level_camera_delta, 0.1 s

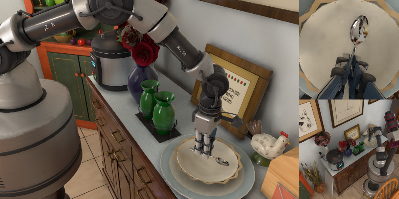R 172 564 588, 0 100 0, -62 0 -78, 7. Camera 638, 0 53 85, 100 1 0

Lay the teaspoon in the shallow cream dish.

R500522501500500500494
